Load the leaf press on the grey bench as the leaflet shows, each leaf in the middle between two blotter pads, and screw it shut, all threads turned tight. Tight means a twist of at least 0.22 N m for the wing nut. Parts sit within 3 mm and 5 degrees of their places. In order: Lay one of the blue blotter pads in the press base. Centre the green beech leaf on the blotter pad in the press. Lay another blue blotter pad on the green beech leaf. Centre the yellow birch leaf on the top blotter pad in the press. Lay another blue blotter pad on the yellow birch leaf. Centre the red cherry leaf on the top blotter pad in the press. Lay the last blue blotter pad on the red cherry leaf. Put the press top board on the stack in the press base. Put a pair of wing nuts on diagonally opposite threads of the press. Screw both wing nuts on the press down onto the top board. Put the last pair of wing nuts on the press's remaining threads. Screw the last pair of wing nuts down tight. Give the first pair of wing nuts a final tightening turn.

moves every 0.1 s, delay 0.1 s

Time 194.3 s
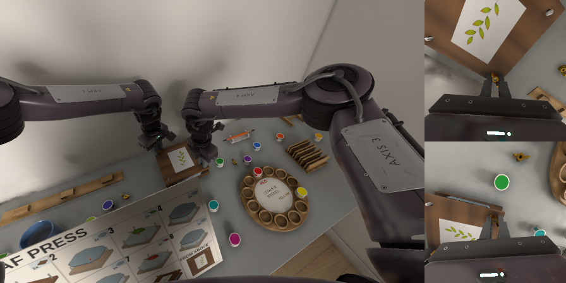C547 R491635343500600500574500432013e553539311 L443635358491599505446500416013e414535296

L500499499500497500500
R502499499
hold
hold
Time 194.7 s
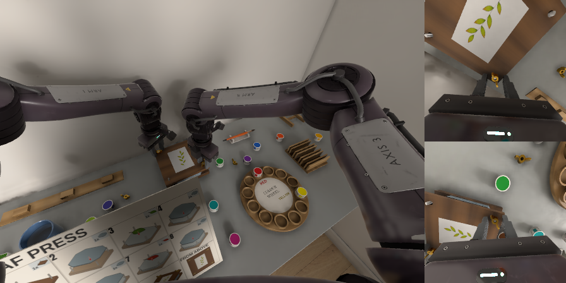C547 R492635343500600499576500434031e554539311 L442635358491599505450499414034e414535296

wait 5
L501499499
hold
hold
R501494499 L501495499
R502487499501501500500 L501490499
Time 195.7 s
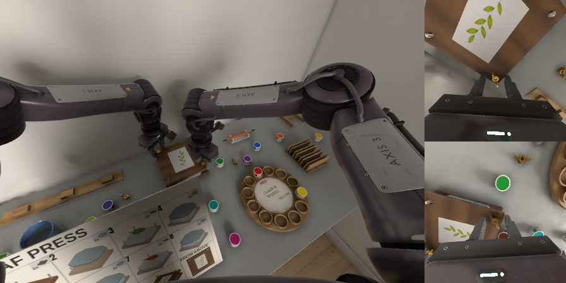C547 R491635343500600499576500435042e553539311 L442635358491599505450500414042e414535296

R507480501501508500500 L501485499
R513476502500516500488e510487497 L501482498
R522477505499529500500e514484496 L501484499
R531482509500541500500e519487496 L501488499
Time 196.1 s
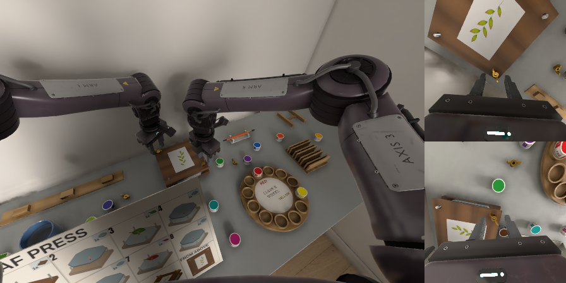C547 R494628344500600500567500426042e557534310 L443630358491599505450500414042e413532295

R536491511500548500500e523495497
R539500511500551500500e525504498 L501498499
R539509511500552500500e522505498
R536515511500552500500e519509499
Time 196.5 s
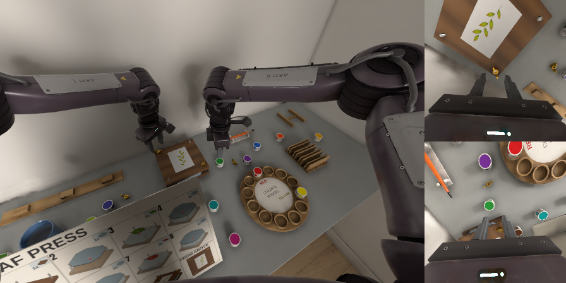C547 R509623349500600500504500400030e568531308 L443627358491599505450500414042e413531295

R531519509500549500500
R526522507500544500500
R519518505500533500500
R511512502500521500500
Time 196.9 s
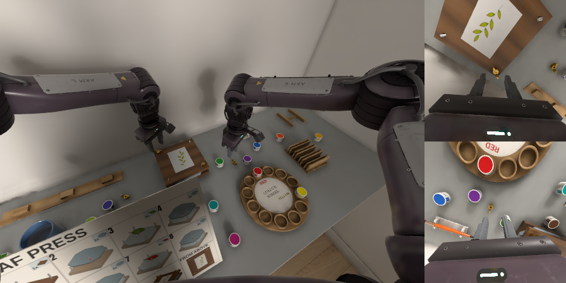C547 R521631353500600500442500419030e576538308 L443627358490599505450500414042e413531294

R504505500500511500500
hold
hold
hold
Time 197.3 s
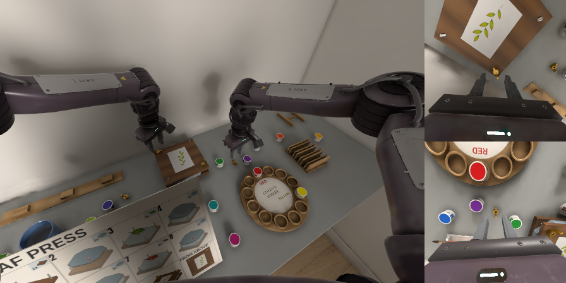C547 R525635354500600500421500438030e578541308 L443627358490599505450500414042e413531294

hold
hold
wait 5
R499509499500501500500
R499519499500503500500
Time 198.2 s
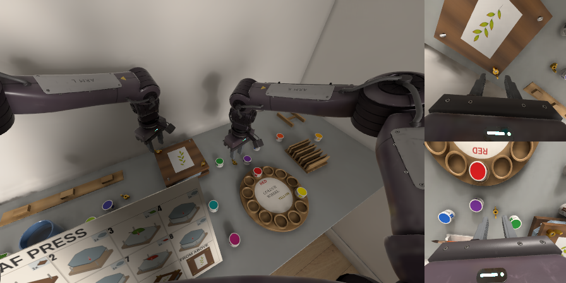C547 R525635354500600500421500438030e578541308 L443627358490599505450500414042e413531294

R499527499500503500500
R499530500500503500500e492514504
R500523499
R501511499
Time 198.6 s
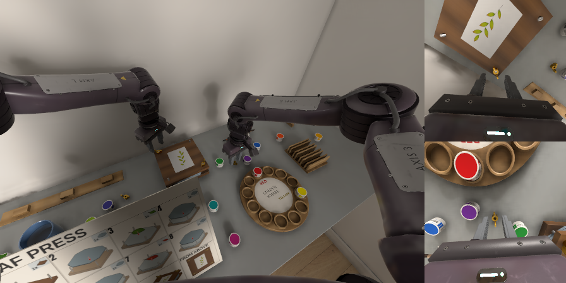C547 R525648354500600499419500442030e576546309 L443627358490599505450500414042e413531294

R500503498
R500501498
hold
R500499499501500500470
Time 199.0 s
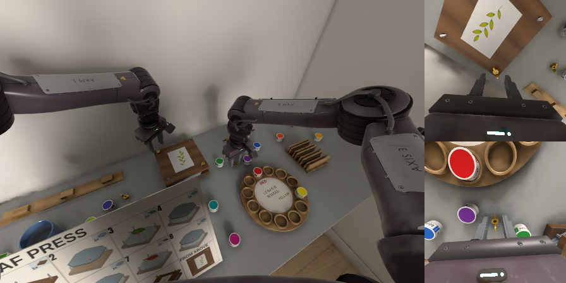C547 R525650354500600499419500442030e575548310 L443627358490599505450500414042e413531294

hold
R501499499500500500500
R501499499
hold
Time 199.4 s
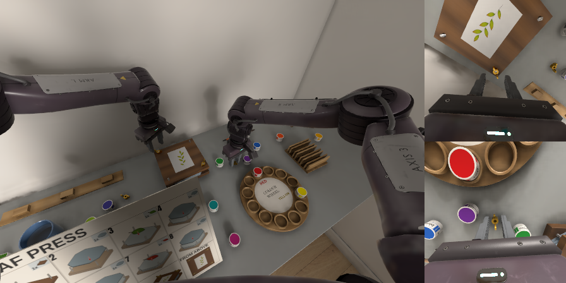C547 R525649354500600500419500442026e575548310 L443627358490599505450500414042e413531294

hold
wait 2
R500494499
R500486499
R500475499
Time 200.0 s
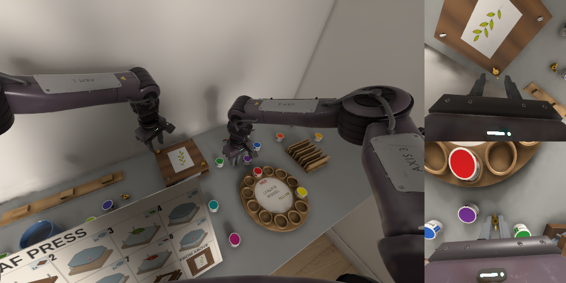C547 R525649354500600500419500442014e576548310 L443627358490599505450500414042e413531294

R501466499
R501456499e502476496
R500450499e499467494
R500449498e494463493
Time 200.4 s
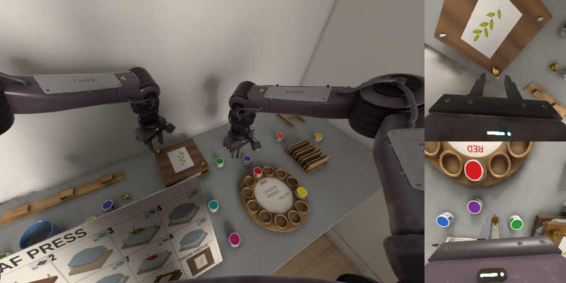C547 R525635354500600500419500442014e578540308 L443627358490599505450500414042e413531294

R500453498e493466492
R500465499e494477494
R501478499e494485496
R501490499e495493498
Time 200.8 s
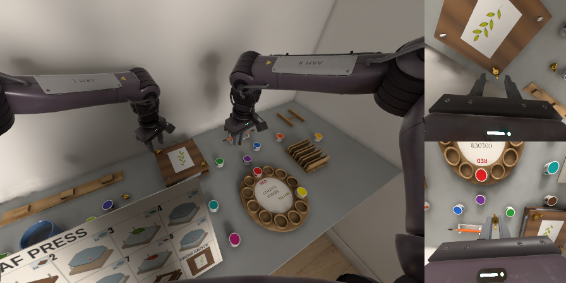C547 R525616354500600500419500442014e577526304 L443627358490599505450500414042e413531295

hold
R500499499
hold
hold
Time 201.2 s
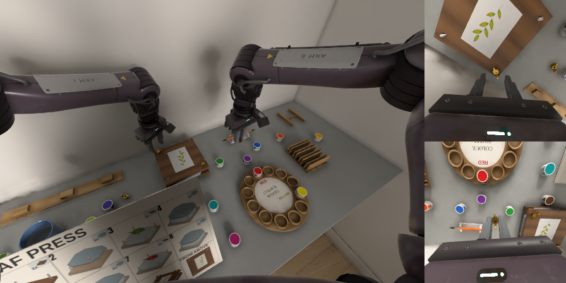C547 R525612354500600500419500442014e576523303 L443626358490599505450500414042e413531294

hold
B500499504
B501497515
B502494531
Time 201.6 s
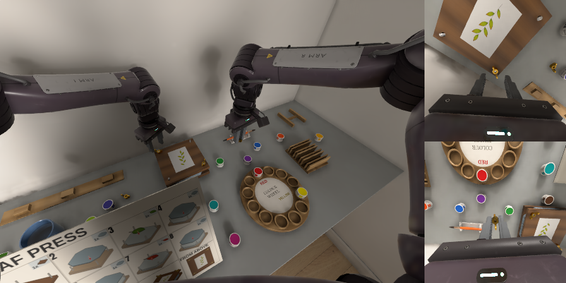C547 R525612354500600500419500442014e577523303 L443626358490599505450500414042e413531295

B502491546
B503489558
B503488565
B504488568
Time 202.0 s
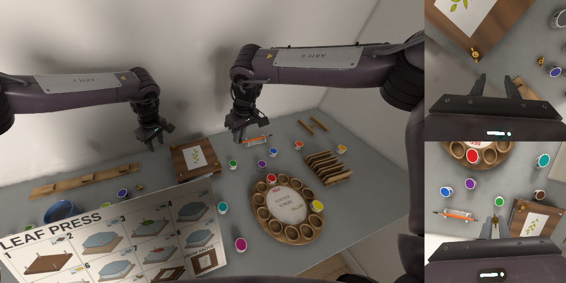C547 R525612354500600500419500442014e578523301 L443626358490599505450499414042e414531297

B504488567
B503488562
B502490553
B502493540
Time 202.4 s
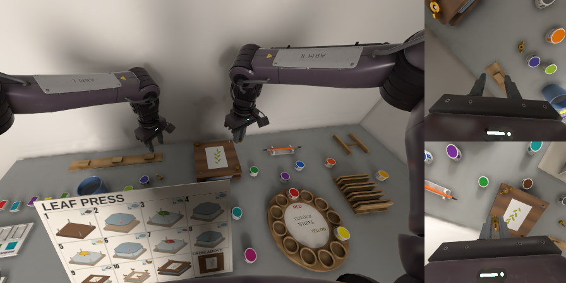C547 R525612354500600500419500442014e578523301 L443627358491599505450500414042e414531296

B502495525
hold
R501500499
hold
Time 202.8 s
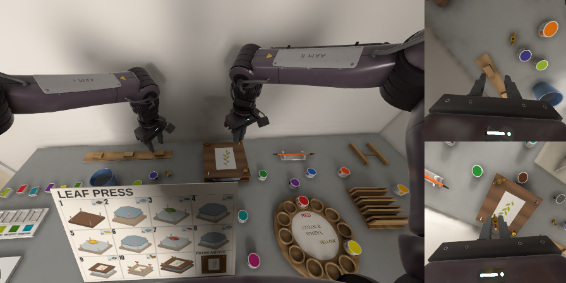C547 R525612354500600500419500442014e576523303 L443627358491599505450500414042e413531294

hold
hold
hold
hold
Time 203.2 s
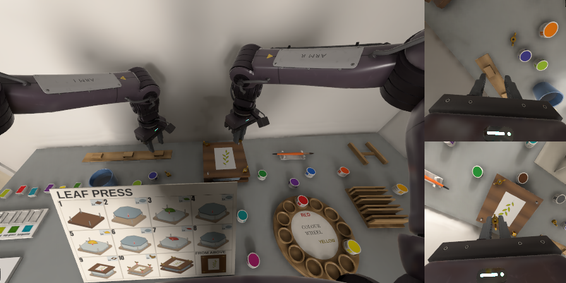C547 R525612354500600500419500442014e577523303 L443626358490599505450500414042e413531294

L501500498
L504501493500501499500
L507504487499501498488
L512508478498502497500
L517512470497503497500
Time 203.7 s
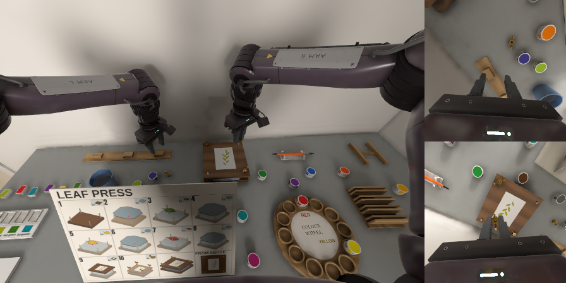C547 R525612354500600500419500442014e576523303 L444627356492600505449500414042e412531294

L520513466497504496500
L520512467498504496500
L515509475498503497500
L509506484498502498500
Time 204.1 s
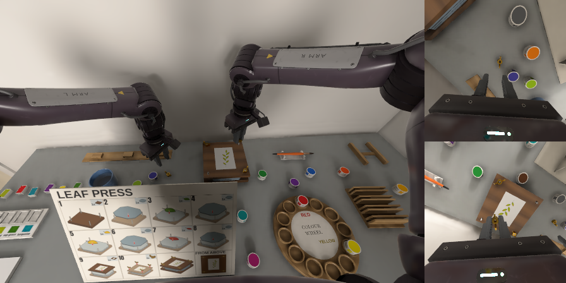C547 R525612354500600500419500442014e576523303 L452633342497600501444500417030e407534292

L504503492
L502500497500500499500
hold
L500499498
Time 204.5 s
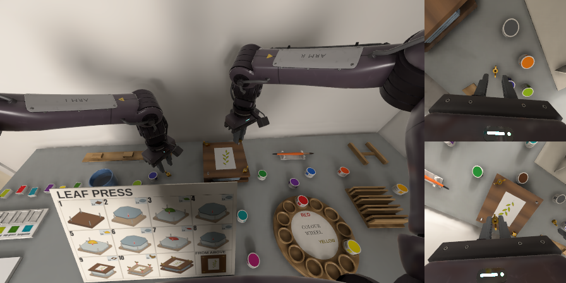C547 R525612354500600500419500442014e576523304 L455635338499600500443499418030e406535292

hold
hold
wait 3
L499499500
hold
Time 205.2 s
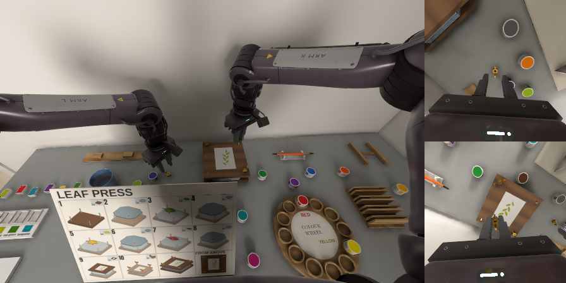C547 R525612354500600500419500442014e576523303 L455635338500600500443500418030e405535291

hold
hold
L500505499500499500500
L499512499500498500500e504506504
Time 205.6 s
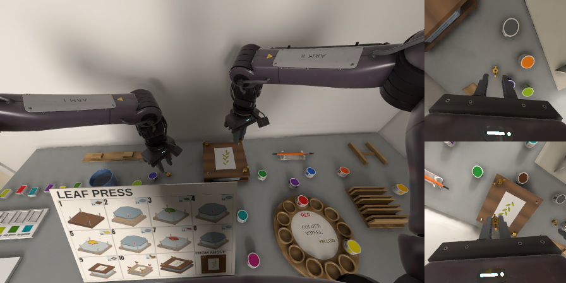C547 R525612354500600500419500442014e576523304 L455635339500600500443500418030e405535292

L499520499500498500500e506509506
L499525500500498500500
L499524500
L499519499
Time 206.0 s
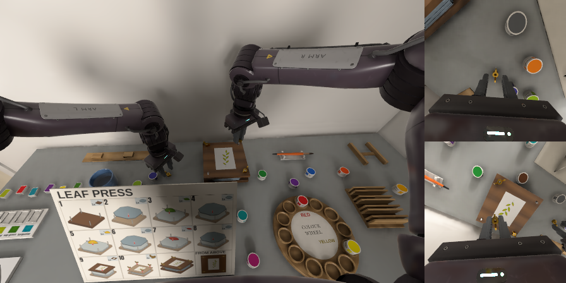C547 R525613354500600500419500442014e576523304 L454645339500600499446499416030e407539293

L500511499
L500505499
L501502498
hold
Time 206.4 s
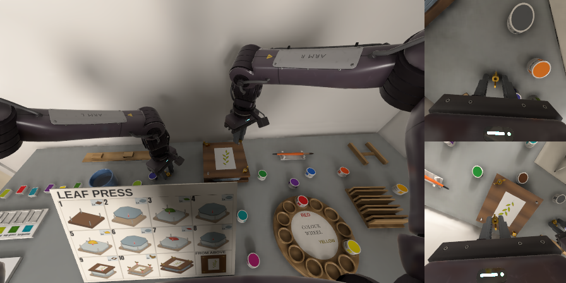C547 R525613354500600500419500442014e577523303 L454649339500600499446499416030e407542294

L500499499
L500499499500500500470
L500499499
hold
hold
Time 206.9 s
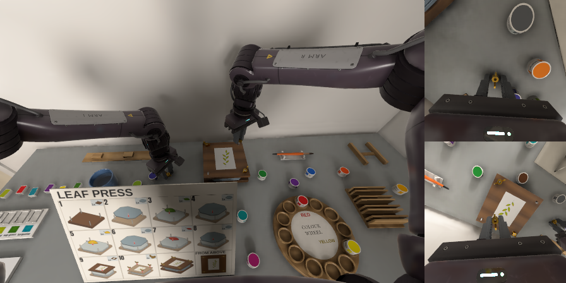C547 R525613354500600500419500442014e576523304 L454650339500600499446499416024e407542294

hold
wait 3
L500494499
L500486499
L500475499
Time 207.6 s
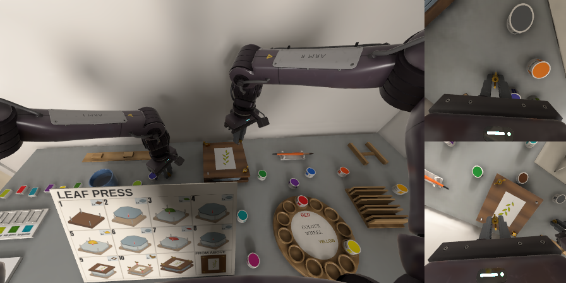C547 R525613354500600500419500442014e576523303 L454649339500600499446499416014e407542294

L500466499
L500456499e498477493
L501450499e500474492
L501449499e500475491
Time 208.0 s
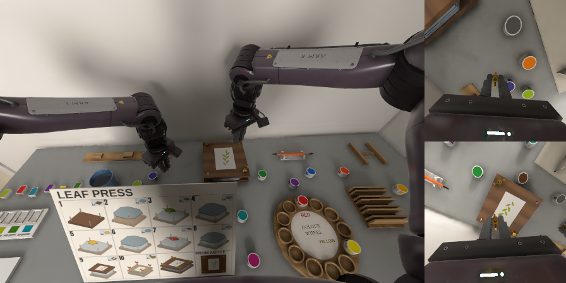C547 R525613354500600500419500442014e577523303 L454635339500600500446500416014e405534291

L500454499
L500465499
L500478499e504487497
L500489499e505491499
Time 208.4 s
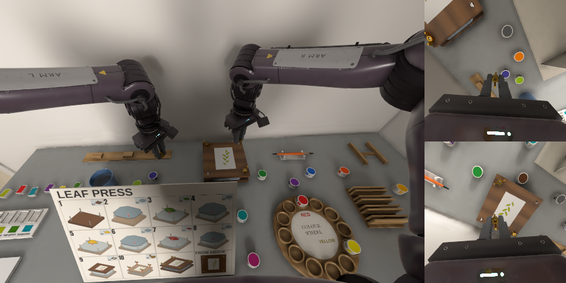C547 R525612354500600500419500442014e576523304 L454615339500600500446500416014e404525287

hold
hold
hold
hold
B500496500
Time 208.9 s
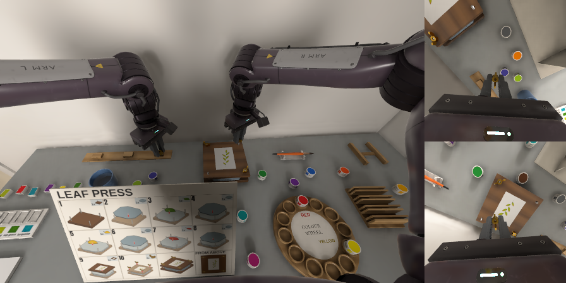C547 R525612354500600500419500442014e576523303 L454612339500600499446499416014e405522286

B500484500
L502499499 B501469501
B501458502
B501456501
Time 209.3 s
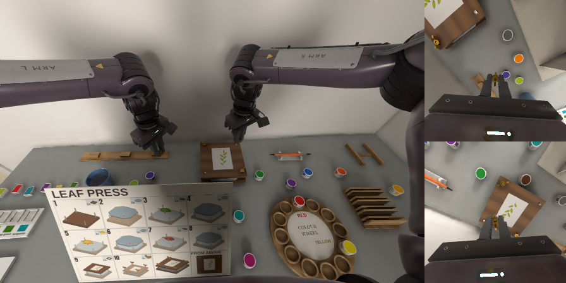C547 R526612354501600500419501442014e579523304 L455613339501600499446500416014e408522287

B501463501
B501478501
hold
hold
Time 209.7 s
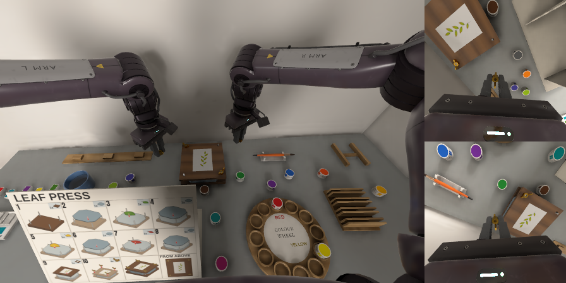C547 R524613354499600500419499442014e574523303 L453612339499600499446499416014e403522286

hold
hold
hold
hold
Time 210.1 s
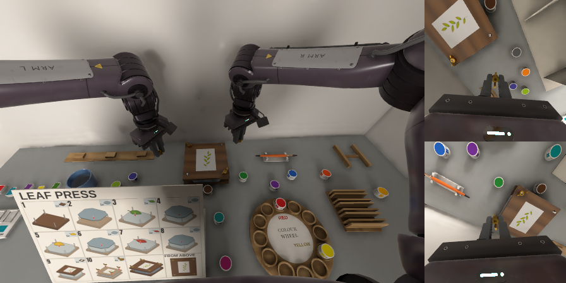C547 R525612354501600500419500442014e578523304 L454613339500600499446500416014e407522286

hold
hold
hold
hold
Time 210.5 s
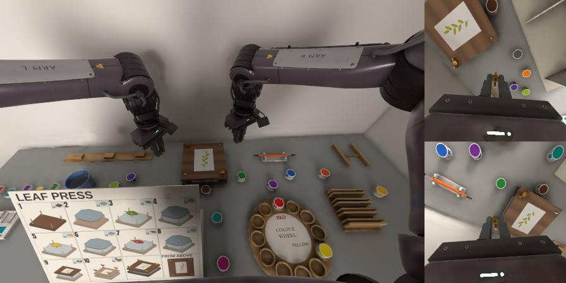C547 R525612354500600500419500442014e576523303 L454612339500600499446499416014e405522286

R500500500503493501500 L503500498500493500500
R499501503507484502500 L506502498500484500500
R496503505512473502500 L508504497500472500500e507499504
R494504507516462501500 L511506496500461501500e509500506
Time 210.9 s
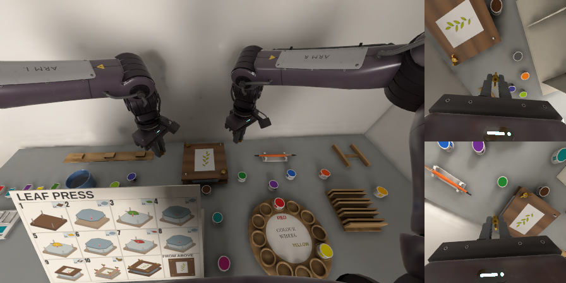C547 R524613355498600505426502433014e579523303 L455613339500600499456499410014e405523287

R493504509518455499500 L513507495501454501500e507508508
R492504509520453496500 L514508494501451500500e508506508
R492505509520452493500 L514509495500449500500e509505508
R492504509519451490500e508503498 L514509495500448500500e508510509
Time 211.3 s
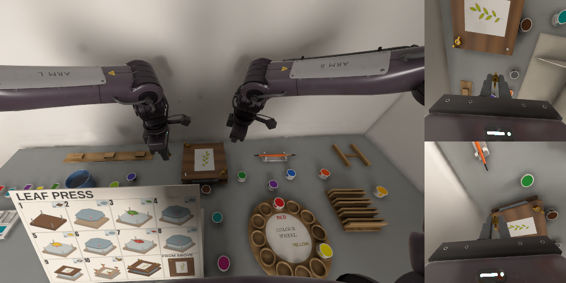C547 R521615359490596527481525405014e585521299 L460616337500600500521500402014e408524289

R492505508518451486500e510516503 L515509495500449500500e509507508
R492506507517452483500e508519505 L515509495500451500500e510505507
R493506506514452480500e500514506 L518511493500459500500e511510509
R493505506511453478500e492506507 L520513492500469500500e511513510
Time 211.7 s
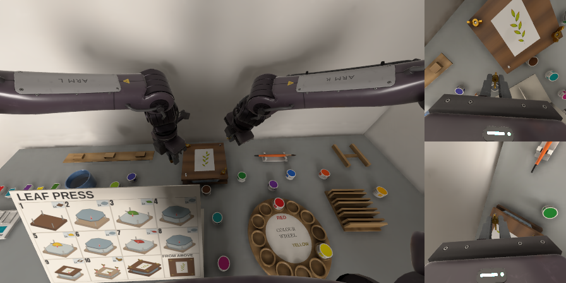C547 R518617363482590541546544423014e589525299 L466620336500600499577500437014e411527292

R493506505507453477500e486503508 L518511494501481500500
R493507504503452477500e481501509 L514509495501491499500
R494507503500451477500 L508505496500497499500
R494507502497451478500
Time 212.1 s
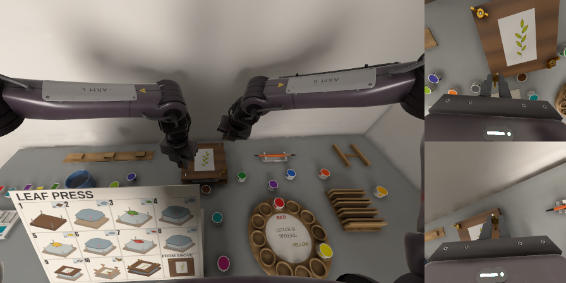C547 R514621366482591538597523491014e584526302 L474626333500600500596500473014e415531296

R494506502494451480500e466504512
R495506501491451481500e464512513 L499499499
R496507500489454484500e459515513
R496505500488458488500e456516511
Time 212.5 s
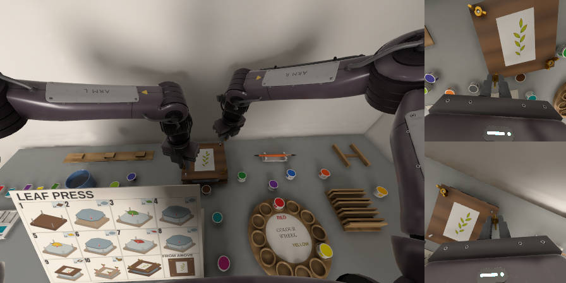C547 R512624368490598519580497560014e570526306 L475626333500600500596500474014e416531296

R497503500490468492500e462516508
R498502499493479495500
R500500498497489498500
Re495505501
